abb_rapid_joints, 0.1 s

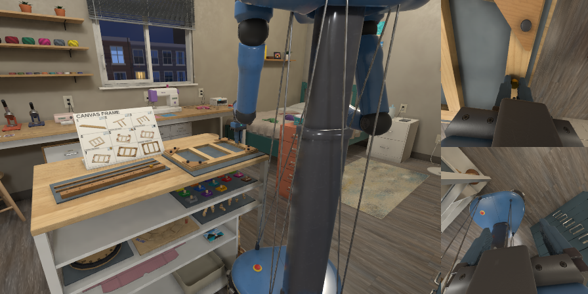R joints -4 -32 138 0 -106 4, 234 -205 115, 0 0 -100, 0 -100 0, 94. L joints -5 17 79 0 -96 35, 537 173 47, 0 0 -100, 49 -87 0, 16. Torso joints 748. Base. Camera -859 449 472, 94 -11 -31, -12 -99 -1
T_ROB_R: MoveAbsJ [-3.9,-31.8,138.2,0.0,-106.5,4.1], vmax, fine, tool0;
T_ROB_R: g_MoveTo 93.5;
T_ROB_L: MoveAbsJ [-5.3,16.7,78.9,0.0,-95.6,34.6], vmax, fine, tool0;
T_ROB_L: g_MoveTo 16.1;
Set_torso [747.5];
Set_base [0.0,0.0,0.0];

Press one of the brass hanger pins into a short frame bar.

T_ROB_R: MoveAbsJ [-4.0,-31.5,138.1,0.0,-106.8,4.2], vmax, fine, tool0;
T_ROB_L: MoveAbsJ [-5.2,16.6,77.5,0.1,-94.3,34.5], vmax, fine, tool0;
T_ROB_L: g_MoveTo 0.1;
Set_base [0.0,0.1,0.0];
